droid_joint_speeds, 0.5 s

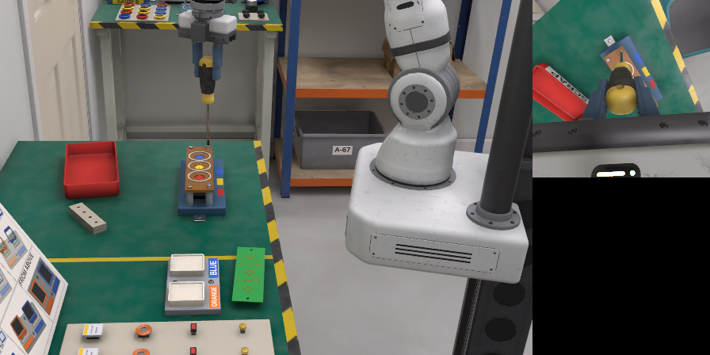R joints 14 14 113 0 52 -92, 499 -107 231, 0 -1 -100, -98 20 0, 31. Torso joints 500. Base. Camera 135 1241 691, 15 -88 -45, -98 -19 4

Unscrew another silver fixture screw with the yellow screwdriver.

[0.00, -0.01, 0.02, -0.01, -0.01, -2.12, 1.00, 0.000, 0.000, 0.000, 0.000]
